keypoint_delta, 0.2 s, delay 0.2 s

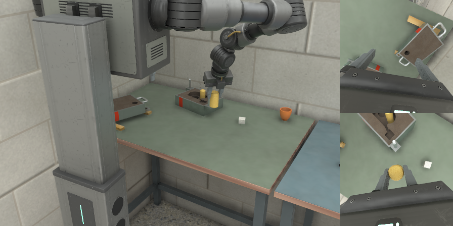R 176 589 1407, -8 92 39, 98 0 20, 37. L -137 515 1456, 0 100 0, -88 0 48, 110. Base. Camera 732, -1 43 90, 100 2 0

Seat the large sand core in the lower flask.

R476442588504500501495500499 L500500500
